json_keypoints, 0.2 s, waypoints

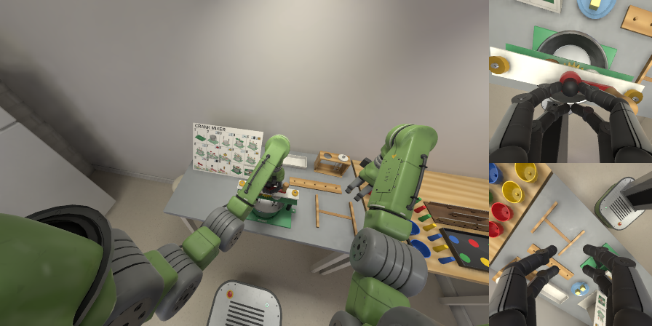R 521 -331 303, 0 1 -100, -70 72 0, 39, tips 18 -28 147, 18 27 147, -18 27 147, -18 -27 147. L 525 -6 206, 0 0 -100, 23 -97 0, 21, tips 18 18 147, 18 -19 147, -18 -7 143, -18 9 144. Base. Camera 111 15 835, 64 15 -75, 22 -98 0
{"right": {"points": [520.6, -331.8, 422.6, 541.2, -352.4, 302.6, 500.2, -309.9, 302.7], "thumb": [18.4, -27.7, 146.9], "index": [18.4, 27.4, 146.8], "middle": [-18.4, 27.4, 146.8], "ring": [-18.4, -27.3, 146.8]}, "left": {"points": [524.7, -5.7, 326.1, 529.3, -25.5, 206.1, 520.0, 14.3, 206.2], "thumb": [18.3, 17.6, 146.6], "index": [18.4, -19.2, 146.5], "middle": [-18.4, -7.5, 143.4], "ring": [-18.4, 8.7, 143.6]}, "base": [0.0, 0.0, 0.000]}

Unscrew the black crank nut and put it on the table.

{"right": {"points": [520.7, -331.5, 422.7, 541.7, -352.5, 302.6, 499.9, -309.3, 302.8], "thumb": [18.4, -27.9, 146.9], "index": [18.4, 28.5, 146.8], "middle": [-18.4, 28.5, 146.8], "ring": [-18.4, -28.5, 146.8]}, "left": {"points": [525.4, -8.1, 326.2, 531.0, -20.2, 206.3, 520.2, 2.4, 206.1], "thumb": [18.3, 1.0, 139.8], "index": [18.4, 5.9, 135.8], "middle": [-18.4, 6.8, 135.6], "ring": [-18.4, -5.9, 135.7]}, "base": [0.0, 0.1, 0.000]}
